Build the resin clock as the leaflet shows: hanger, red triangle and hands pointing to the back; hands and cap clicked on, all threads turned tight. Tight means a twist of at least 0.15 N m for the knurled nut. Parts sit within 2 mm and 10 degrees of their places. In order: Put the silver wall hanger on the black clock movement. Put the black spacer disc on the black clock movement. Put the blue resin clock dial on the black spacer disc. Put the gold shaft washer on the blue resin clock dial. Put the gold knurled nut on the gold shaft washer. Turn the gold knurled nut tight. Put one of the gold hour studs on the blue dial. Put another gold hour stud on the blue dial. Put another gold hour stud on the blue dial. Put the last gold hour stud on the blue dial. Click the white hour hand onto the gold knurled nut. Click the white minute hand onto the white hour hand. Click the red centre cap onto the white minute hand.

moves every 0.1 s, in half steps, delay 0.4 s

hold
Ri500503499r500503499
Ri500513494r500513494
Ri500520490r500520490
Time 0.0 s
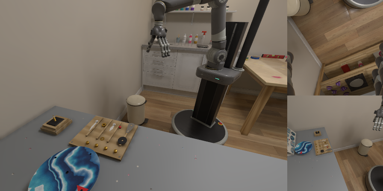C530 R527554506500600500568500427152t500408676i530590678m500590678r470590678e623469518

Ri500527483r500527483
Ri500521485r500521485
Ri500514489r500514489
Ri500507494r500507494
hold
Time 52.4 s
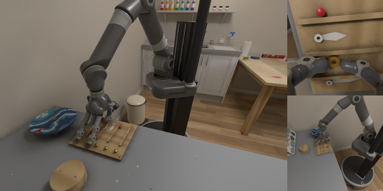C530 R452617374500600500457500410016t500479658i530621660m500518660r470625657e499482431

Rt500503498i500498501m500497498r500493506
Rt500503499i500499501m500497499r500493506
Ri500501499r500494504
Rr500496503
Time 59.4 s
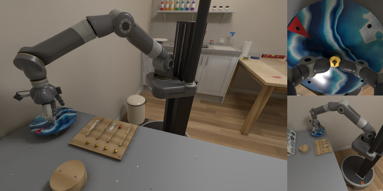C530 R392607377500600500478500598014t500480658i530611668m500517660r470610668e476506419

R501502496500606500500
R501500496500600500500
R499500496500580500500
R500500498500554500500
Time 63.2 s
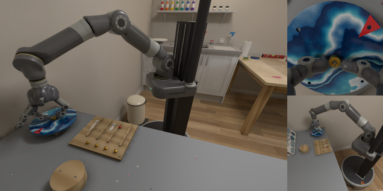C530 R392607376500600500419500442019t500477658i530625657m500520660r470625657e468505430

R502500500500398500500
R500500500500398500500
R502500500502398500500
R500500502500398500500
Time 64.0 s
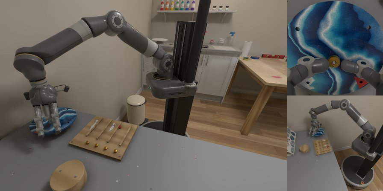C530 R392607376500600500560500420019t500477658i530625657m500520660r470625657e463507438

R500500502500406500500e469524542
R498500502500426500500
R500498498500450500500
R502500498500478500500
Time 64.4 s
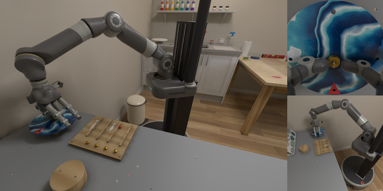C530 R393607376500600500599500487020t500477658i530625657m500520660r470625657e459509443

R500502502500496500500
R500500502
hold
hold
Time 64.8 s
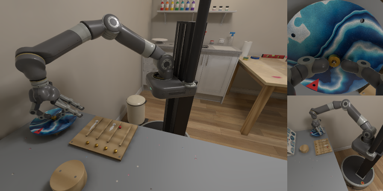C530 R393607376500600500596500527020t500477658i530625657m500520660r470625657e456511447

R500500500500524500500t500503500m500497500
R500500500500548500500t500505500m500495500
R500500498500572500500t500505500m500495500e513490481
R502502498500590500500t500500499m500495499e524482465
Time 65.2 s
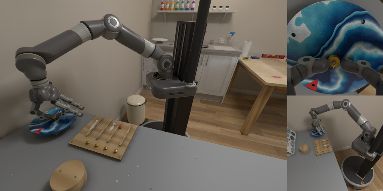C530 R393607376500600500596500527020t500477658i530625657m500520660r470625657e456511447

R502502498500598500500t500501498i500499501m500497498r500499501
R502502498500602500500t500502498i500494505m500496498r500495504
R500502500500604500500i500493506m500498498r500493506
R500500500500604500500i500492506m500498499r500493506
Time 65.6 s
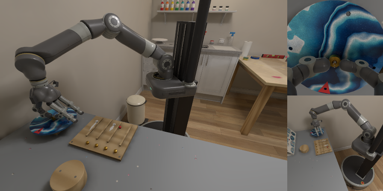C530 R392607376500600500597500475015t500479659i530625657m500517661r470625657e459509443

R500502500500602500500i500492506r500493506
R500502500500602500500
R500502500500602500500i500495503r500499501
R500502500500602500500
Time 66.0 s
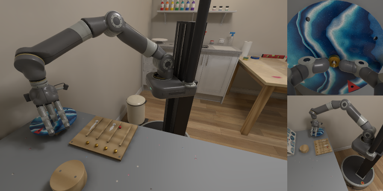C530 R392607376500600500550500414015t500478658i530618662m500517660r470619662e462507438

R500502500500602500500
R500502500500602500500
R502502500500604500500
R502502500500604500500
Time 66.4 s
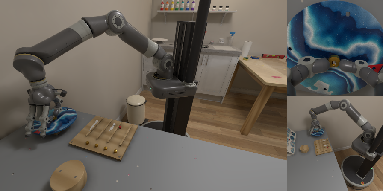C530 R392607376500600500474500403015t500478658i530611667m500517660r470615665e465507434

R502502500500602502500
R500502502500602502500
R500502502500602500500
R500502502500602500500
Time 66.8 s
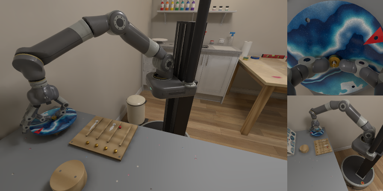C530 R392607376500600500413501451015t500479658i530611667m500517660r470616665e468506430

R500502502500604500500
R502502502500606500500
R502504502500606500500
R502504502500606500500
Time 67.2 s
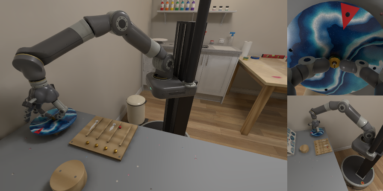C530 R392607376500600500404500528015t500479658i530611667m500517660r470616665e471506425

R502504502500608500500
R504504501500608500500
R504504499500608500500
R502504500502608500500
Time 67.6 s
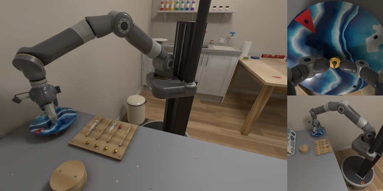C530 R392607376500600500455500589015t500479658i530611667m500517660r470616665e474506420

R500502500502608500500
R500502500500608500500
R502502500500604500500
R502502500500584500500
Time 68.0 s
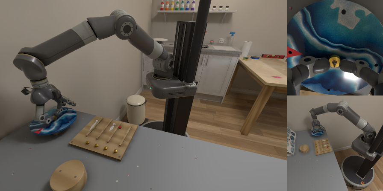C530 R392607376500600500536500593014t500479658i530611667m500517660r470616665e478508415

R500502500502558500500
R500502500502530500500
hold
R500502500500500500500
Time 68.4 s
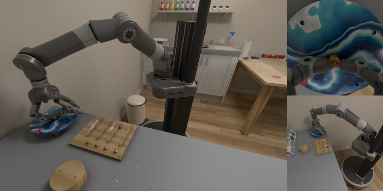C530 R393607376500600499590500543014t500479658i530611667m500517660r470616665e481510409

hold
Rt500501499i500500501
Rt500501500i500500501m500499500
Rt500499500i500499500m500501500
Rt500498500i500499500m500502500
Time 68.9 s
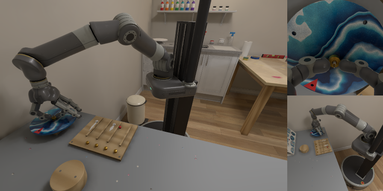C530 R393607376500600500595500530014t500479658i530611667m500517660r470616665e482511408

Rt500497500m500503500
R500502500t500498500m500502500
R500500500500496500500i500503498m500502500r500502499
R500500500500476500500i500509494r500505496
R500498502500452500500i500510493r500506495
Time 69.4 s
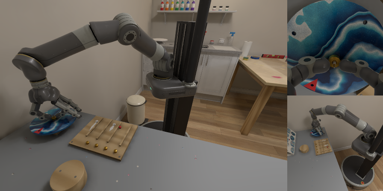C530 R393608376500600500595500530016t500478658i530610668m500518660r470616665e482511408

R500498502500426500500i500509493
R498498502498404500500i500506495r500505496
R498500500498394500500t500501500
R498500502500392500500
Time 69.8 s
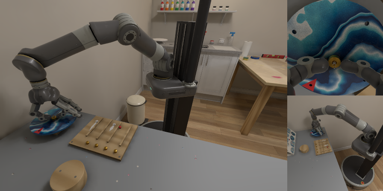C530 R393608376500600500591500542020t500477657i530616664m500520660r470618663e481510409

R500500500500392500500i500501499r500503497
R498498500500392500500i500501499
R498500500500392500500i500501499
R498500500500392500500r500504497
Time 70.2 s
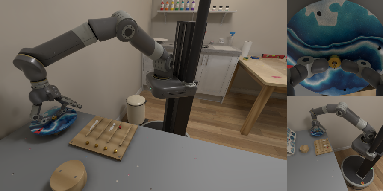C530 R392608376500600500539500592020t500477658i530623658m500520660r470622659e478508415

R500498500500392500500
R500498500500392498500r500502498
R500500500500396498500
R498502498500398500500
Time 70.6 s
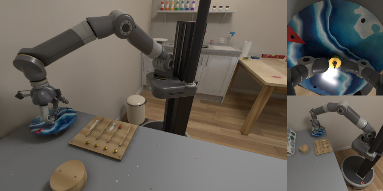C530 R392608376500600500457499590019t500478657i530624657m500520660r470622660e474506420

R500500498500398500500
R500500500500398500500
R500500500500398498500
R502500500500396498500
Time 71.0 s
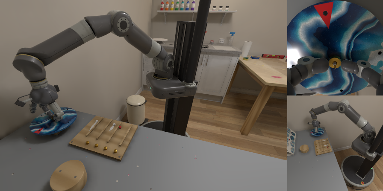C530 R392608376500600500405500531019t500478657i530624657m500520660r470625657e471506425

R502500500500396500500
R500500500500398500500
R500500500500398500500
R502500500500398500500
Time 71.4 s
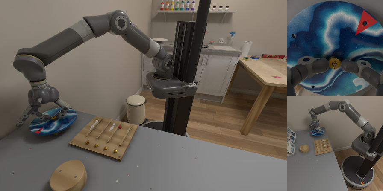C530 R392608376500600500412500453019t500478657i530624657m500520660r470625657e468506430

R502498500500398500500
R500500500500398500500
R500502500500398500500
R500500500500398500500
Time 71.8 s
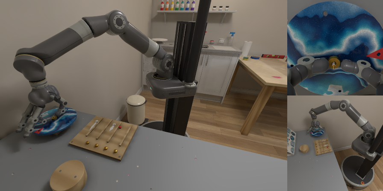C530 R392608376500600500472500404019t500477657i530624657m500520660r470625657e465506434

R500500500500398500500
R500502500500398500500
R502502502500398500500
R502500502500398500500e474518535
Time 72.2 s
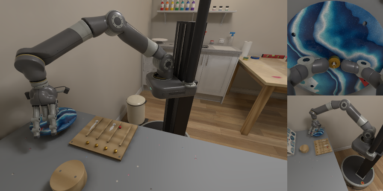C530 R392608376500600500548500412019t500477658i530624657m500520660r470625657e462507438

R502500502500402500500e462530548
R498500500500422500500e468530538
R500500498500444500500t500500501
R500500500500472500500
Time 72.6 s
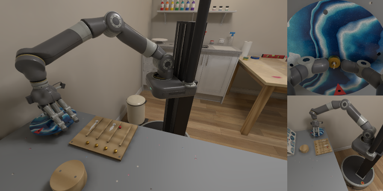C530 R393608376500600500596500473019t500477658i530624657m500520660r470625657e459509444

hold
R500500500500500500500
Rt500500499
hold
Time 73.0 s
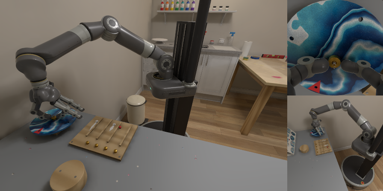C530 R393608376500600500596500526020t500477658i530624657m500520660r470625657e455513449

R500500502500506500500t500505499m500495500
R500500500500526500500t500505500
R502500500500550500500t500501500
R502502500500578500500m500499499e523478469
R502502498500598500500t500501498i500496504m500497498r500495504e535470449
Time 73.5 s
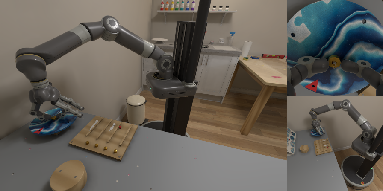C530 R393608376500600500596500527019t500477658i530624657m500520660r470625657e455513449

R500500498500604500500t500502499i500495505m500498499r500493506
R500500500500604500500i500493506r500493506
R500500500500604500500i500494505m500499500r500492506
R500500500500604500500
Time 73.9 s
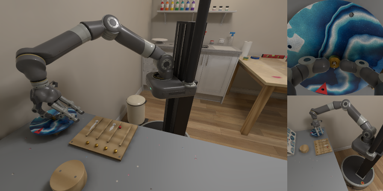C530 R393608376500600500598500480016t500478658i530624657m500517660r470625657e459509443

R500502500500602500500i500496503r500495503
R500502500500602500500r500497502
R502502500500604500500
R502502500500604500500
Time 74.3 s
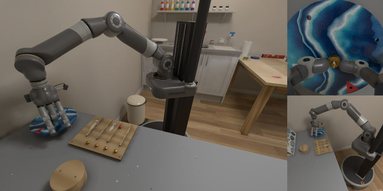C530 R392607376500600500554500416016t500478658i530617663m500517659r470615665e462508438

R502502500500602500500i500498501r500499501
R502502500500602500500
R502502500500602500500
R502502500500602500500i500498501
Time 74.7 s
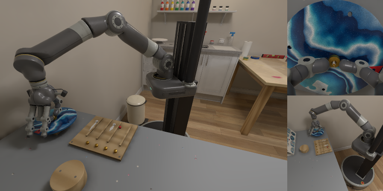C530 R392607376500600500477500403016t500478658i530614666m500517660r470611667e465507434

R502502498500602500500
R502502498500602500500
R500502500500602500500
R500502502500604500500
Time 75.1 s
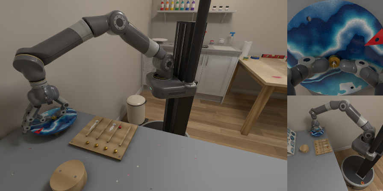C530 R392607376500600500415500448016t500478658i530612667m500517660r470611668e468506430

R501502504500604500500
R502500502500606502500m500498500
R502500502500606502500
R502500500500606500500
